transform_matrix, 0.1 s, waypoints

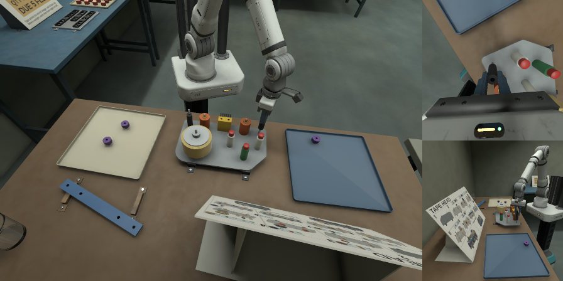R 484 159 130, 0 0 -100, 75 -66 0, 20. Base. Camera 980 -186 721, -59 16 -79, 24 97 2
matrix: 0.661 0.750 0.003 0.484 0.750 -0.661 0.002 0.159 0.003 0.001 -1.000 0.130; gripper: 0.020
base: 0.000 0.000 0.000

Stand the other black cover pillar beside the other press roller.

matrix: 0.661 0.750 0.004 0.484 0.750 -0.661 0.002 0.158 0.005 0.001 -1.000 0.108; gripper: 0.000
base: -0.001 0.000 0.000
